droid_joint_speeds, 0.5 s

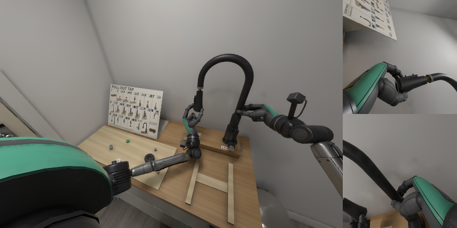R joints 43 19 -32 92 46 -43 65, 629 22 1032, 15 90 -40, 99 -16 2, 19, tips 25 31 123, 22 65 125, 8 64 124, -10 43 56, -22 42 51. L joints 28 25 -46 80 -95 -73 -127, 593 213 1013, 69 -23 68, -31 -95 0, 41, tips 14 -19 124, 23 -74 126, 6 -75 125, -10 -42 56, -22 -42 51. Torso joints 270. Base. Head 32 31. Camera 119 47 1340, 67 46 -59, 53 -84 -5

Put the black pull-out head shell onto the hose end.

[0.00, 0.00, 0.00, 0.00, 0.00, 0.00, 0.00, 0.96, 0.000, 0.000, 0.000, 0.000, 0.000, 0.000, 0.000, 0.000, 0.000, 0.000, 0.000, 0.000, 0.000, 0.000, 0.000, 0.01, 0.00, 0.00, 0.00, 0.00, 0.00, -0.01, 0.73, 0.000, 0.000, 0.000, 0.000, 0.000, 0.000, 0.000, 0.000, 0.000, 0.000, 0.000, 0.000, 0.000, 0.000, 0.000, 0.000, 0.000, 0.000, 0.000, 0.00, 0.00]
